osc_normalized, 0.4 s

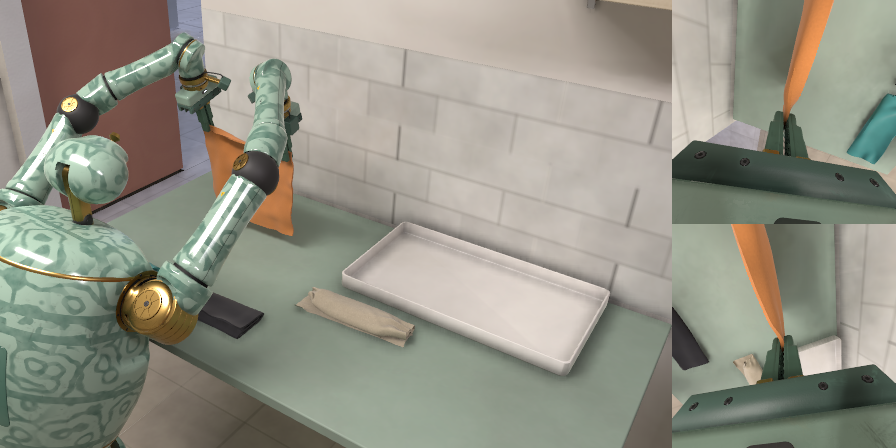R 676 -125 283, 25 -1 -97, 97 0 25, 3. L 673 127 298, 26 0 -97, -97 0 -26, 4. Base. Camera -521 -1063 972, 72 48 -50, 56 -83 2

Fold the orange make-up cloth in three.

[-0.028, 0.002, -0.261, 0.000, 0.000, 0.000, 0.93, -0.025, -0.001, -0.237, 0.003, 0.006, 0.000, 0.92, 0.000, 0.000, 0.000]
